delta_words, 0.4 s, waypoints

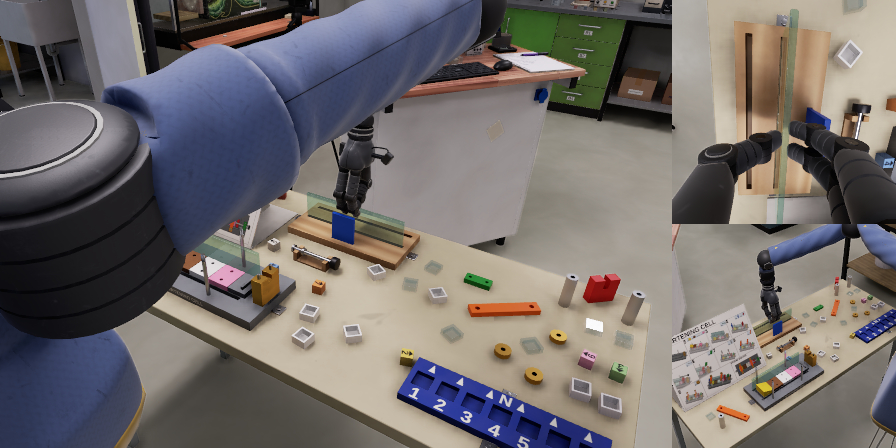R 55 634 1097, -5 100 -8, -51 -9 -85, 4, tips 0 -13 176, 15 13 178, -15 14 178. Base. Camera 727, 1 53 85, 100 -2 0

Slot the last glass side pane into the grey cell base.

R up 10 close 4t500519491i500483493m500486494 B500500500
